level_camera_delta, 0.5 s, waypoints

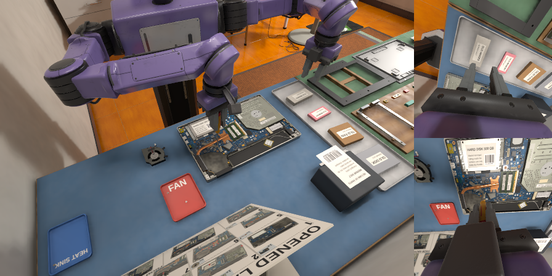R 11 459 418, 0 100 0, 82 0 57, 16. L 344 468 636, 0 100 0, 64 0 -77, 34. Base. Camera 1390, -3 78 62, 100 4 0

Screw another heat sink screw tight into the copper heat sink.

R498502500500663501484 L500500500
